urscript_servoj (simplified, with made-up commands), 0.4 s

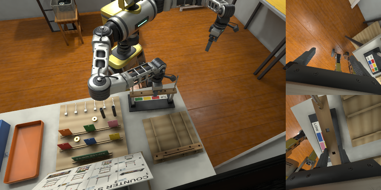R joints 89 51 -99 126 84 -83 30, 344 -169 140, 0 1 -100, 71 -70 0, 32. L joints 90 57 -77 101 -87 103 -136, 444 278 253, 0 0 -100, 0 -100 0, 110. Torso joints 438. Base. Camera 608 -648 898, -33 46 -83, 79 62 3
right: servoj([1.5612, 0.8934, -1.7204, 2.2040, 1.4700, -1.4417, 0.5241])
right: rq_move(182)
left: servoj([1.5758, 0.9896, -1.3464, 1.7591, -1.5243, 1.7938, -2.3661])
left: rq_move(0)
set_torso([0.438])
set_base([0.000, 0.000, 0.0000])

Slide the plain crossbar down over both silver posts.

right: rq_move(138)
